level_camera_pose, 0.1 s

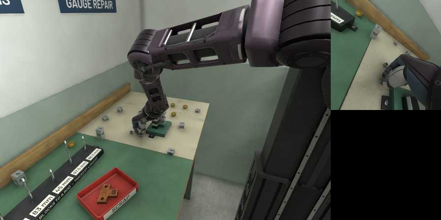R -102 478 674, 0 100 0, -79 0 61, 1, tips 12 30 104, 13 50 106, 6 36 59, -8 34 53, -17 33 47. Base. Camera 1344, 1 47 88, 100 -2 0
R475619419500600500421500561001t500500500i500500500m500500500r500500500l500500500 B500500500

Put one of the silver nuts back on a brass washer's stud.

R474612419500600500417500556000t501512496i502488496m500500497r500500499l500500499
